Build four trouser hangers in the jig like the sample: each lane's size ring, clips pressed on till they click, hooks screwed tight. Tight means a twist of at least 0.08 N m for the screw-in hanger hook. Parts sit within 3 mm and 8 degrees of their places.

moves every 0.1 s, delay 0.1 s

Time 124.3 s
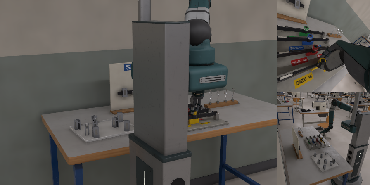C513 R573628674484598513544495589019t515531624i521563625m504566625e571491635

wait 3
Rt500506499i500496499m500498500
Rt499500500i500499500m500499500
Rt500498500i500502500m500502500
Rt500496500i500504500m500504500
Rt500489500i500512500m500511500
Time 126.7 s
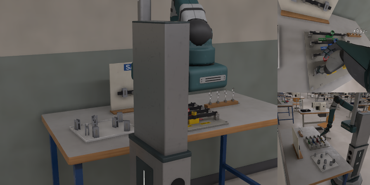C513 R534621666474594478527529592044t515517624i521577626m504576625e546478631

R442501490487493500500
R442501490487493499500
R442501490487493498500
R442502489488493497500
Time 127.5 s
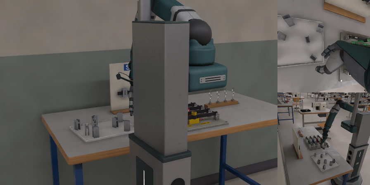C513 R488622657488581442515559580044t515517624i521577626m504576625e516486625

R489500497
R498500499
hold
hold
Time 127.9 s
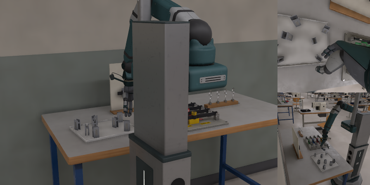C513 R485622657489580441515560579044t515517624i521577626m504576625e514487624

hold
R502511499500499500500
R503523497
R502527498
R500525500
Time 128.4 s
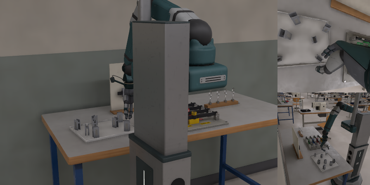C513 R486629656489580441514560579044t515517624i521577626m504576625e513494627

R500520499
R500514499
R500508500
hold
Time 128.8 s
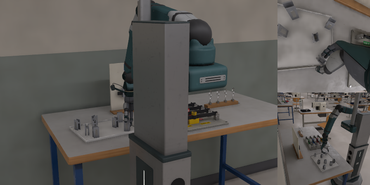C513 R486636656489580441514560579044t515517624i521577626m504576625e512499628

hold
hold
Rt500506500i500495500m500495500
hold
Rt500505500i500494500m500495500
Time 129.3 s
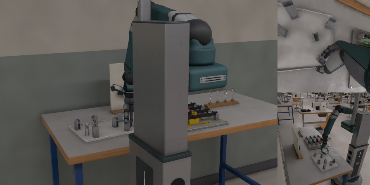C513 R486637656489580441514560579036t515522624i521573626m504572625e512499628

Rt500504500i500494500m500495500
Rt500504500i500494500m500495500
Rt500504500i500494500m500495500
Rt500504500i500494500m500495500
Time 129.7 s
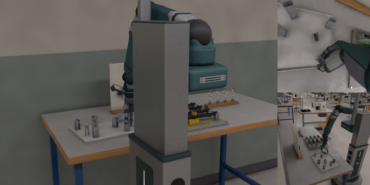C513 R486637656489580441514560579025t515526624i521566626m504567625e512499628

Rt500505500i500494500m500495500
Rt500505500i500494500m500495500
Rt500499500i500499500m500495500
Rt500507498i500494498m500498499
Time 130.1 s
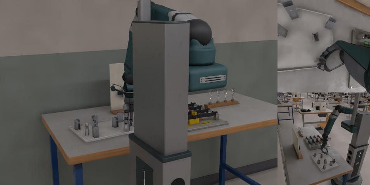C513 R486637656489580441514560579019t515528625i521562626m504562626e512499628

Rt501515495i499490496m500497498
Rt502522493i499487495m500496497
Rt502520494m500494497
R500496500i500486495
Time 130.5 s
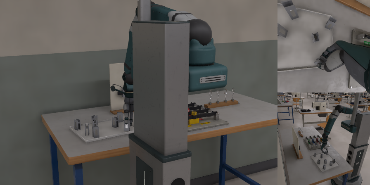C513 R486637656489580441514560579015t515531624i521561625m504562625e512499628

R500488500
R500479500
R500472499
R504466500501499500500
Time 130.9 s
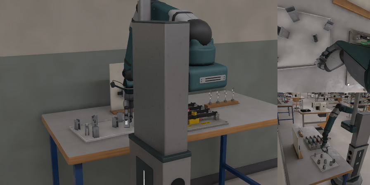C513 R486629656489580441514560579015t515531624i522560626m504562625e513492626

R511461501502497501500
R523466502505493502500
R536478503508488503500
R546490504510485503500
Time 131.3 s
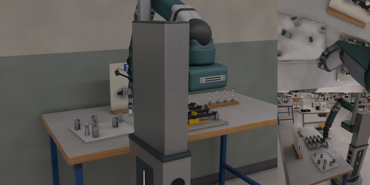C513 R496615657492584447504554584015t515531624i522560626m504562625e521478623

R549496504512485502500
R550498504513485500500
R551499504514485498500
R551500504514486497500
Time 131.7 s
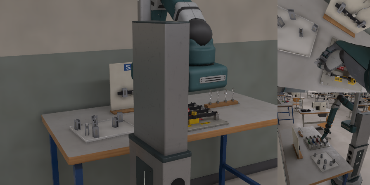C513 R517614659503593464483536592015t515531624i522560626m504562625e533472624

R551500504514487495500
R551500504514487493500
R551500504514488491500
R545506503512490491500
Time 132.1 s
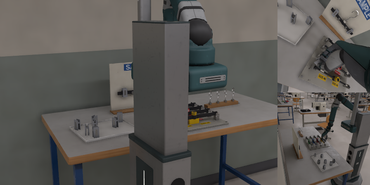C513 R539614661517598486468519593015t515531624i522560626m504562625e545471626

R534515502509492492500
R521515502506495495500
R510508501
hold
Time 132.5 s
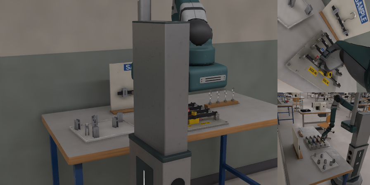C513 R549619662525597496462513592015t515531624i522560626m504562625e551476630

R501500499500500500500
hold
hold
hold
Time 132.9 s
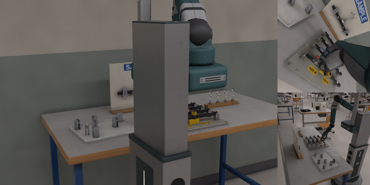C513 R549619662525597496462513592015t515531624i522560626m504562625e551476630

R500499500
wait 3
R502500503497503501500
R503502506495506503500
R502509505496505502500t503518494i498486495m501493497
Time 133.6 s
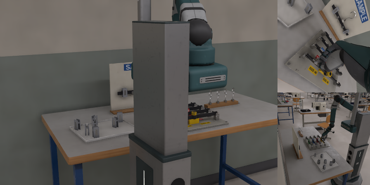C513 R550619663524597493465515592015t515531624i522560626m504562625e551476630

R501516502
R500520500
R500519500
R500515500
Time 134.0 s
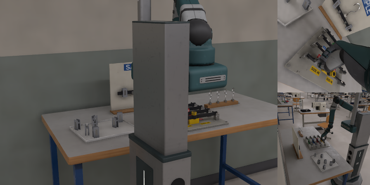C513 R550627664523597490467518593015t515531624i520561626m504562625e551483634

R500511500
R499506499
R497501499
R498500499
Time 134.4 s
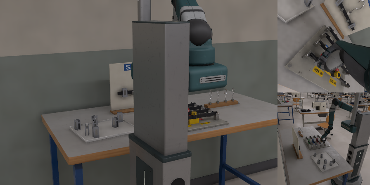C513 R550631663523597490467517593015t515531624i520560626m504562625e551486635

hold
hold
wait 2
Rt501509498i500493498m500497499
Rt501500500i500499500m500499500
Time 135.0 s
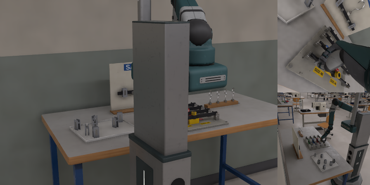C513 R549631663522597490467517593015t515531624i520560626m504562625e551486635

Rt500498500i500502500m500502500
Rt500496500i500504500m500504500
Rt500491500i500513500m500511500
Rt500488500i500514499m500512500
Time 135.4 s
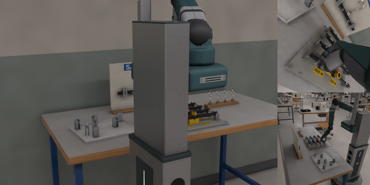C513 R549631663522597490467517593023t515527624i521564626m504565625e551486635

Rt500492500i500510499m500509500
Rt500497500
hold
hold
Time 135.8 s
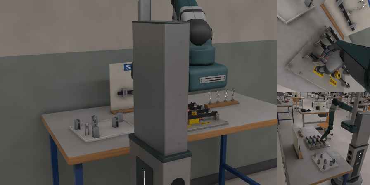C513 R549631663522597490467517593044t515518624i521576625m504576625e551486635

R500493499
R500482499
R501478504503506503500
R503484512507517509500
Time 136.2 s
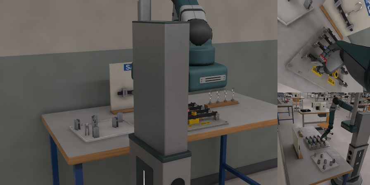C513 R549625664520597491470515594044t515518624i521577625m504576625e551481632

R505492516508523513500
R505497516508522513500
R504502511507516510500
R502507504504508505500
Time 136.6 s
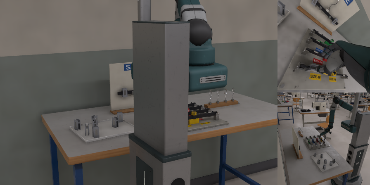C513 R550623670501600499498501600044t515518624i521577625m504576625e554482633

R501509500
R500509500
R500509500
R500508500
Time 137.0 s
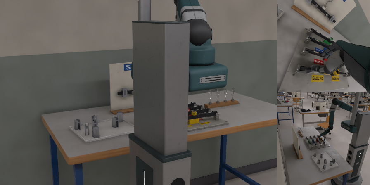C513 R550626671500600500500500600043t515518624i521577625m504576625e554486635

R500509499
R500512499
R500513499
Rt500499501
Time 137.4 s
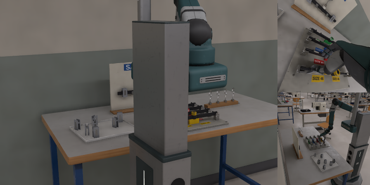C513 R550627671500600499500501600043t515518624i521577625m504576625e554486635

hold
R500512499
hold
hold
R499506498
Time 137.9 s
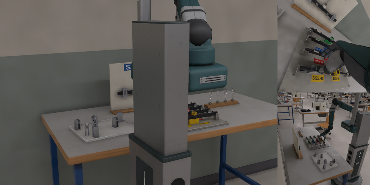C513 R551627671500600498500502600043t516518624i521577625m504576625e555486635

R499498498
R497487499502500501500t498497501
R492478500500501502500t498497501
R475483500494504507500t499500500
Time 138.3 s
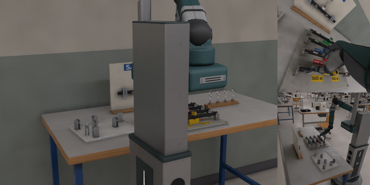C513 R549622671498600499501501600045t514516625i521577625m504576625e554481632

R456494501489508511500t501501499
R447500503487510512500
R445502502486511511500
R445502501485512509500
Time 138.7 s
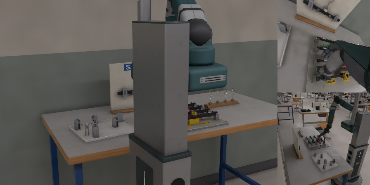C513 R528621671481596482513521597044t515517624i521577625m504576625e542479630

R445502501485512507500
R444502501486513505500
R444502501486513504500
R444502500486514502500
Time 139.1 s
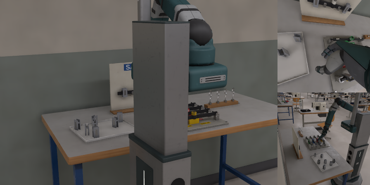C513 R504621672467588467528543586044t515517624i521577625m504576625e528483629

R444502500486515500500
R445502500487515498500
R447502500488515497500
R455501500491513496500
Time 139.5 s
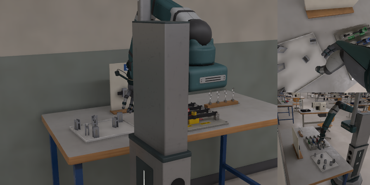C513 R479622672460581458547558567044t515517624i521577625m504576625e515491627

R467501500494510497500
R483501500497505498500
R495500500
R500500500500500500500
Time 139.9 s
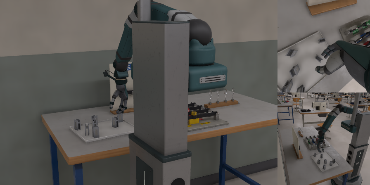C513 R470622672459580456555560558044t515517624i521577625m504576625e510497626

hold
hold
hold
R500510498
R500521496
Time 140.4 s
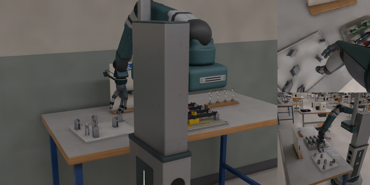C513 R470624671459580456555560558044t515517624i521577625m504576625e510498626

R499526497
R500524499
R501519500
R500514500
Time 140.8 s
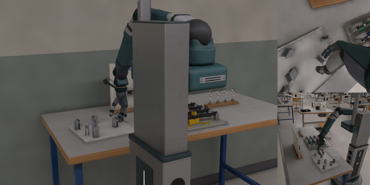C513 R470634671459580456555560558044t515517624i521577625m504576625e509506628

R500508500
hold
hold
hold
Rt500504500i500496500m500495500
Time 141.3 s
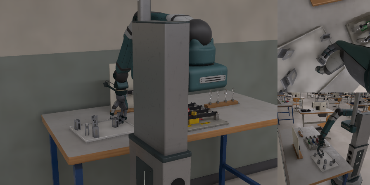C513 R470636671459580456555560558044t515517624i521577625m504576625e509508628

hold
Rt500504500i500496500m500495500
Rt500503500i500496500m500495500
Rt500503500m500495500
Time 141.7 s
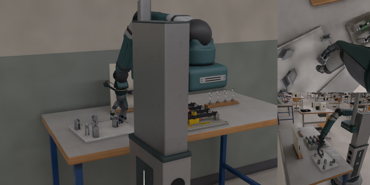C513 R470636671459580456555560558034t515521624i521571625m504570625e509508628

Rt500503500i501496500m500495500
Rt500503500i501497500m500495500
Rt500503500i500496500m500495500
Rt499504500i500497500m500495500
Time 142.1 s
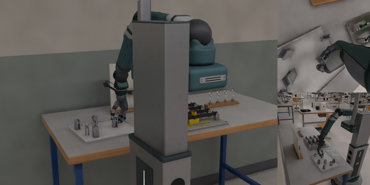C513 R470636671459580456555560558026t516524624i521567625m504564625e509508628

Rt499499500i500496500m500495500
Ri500496500m500495500
Ri500496500m500500499
Rt500499500i500496500
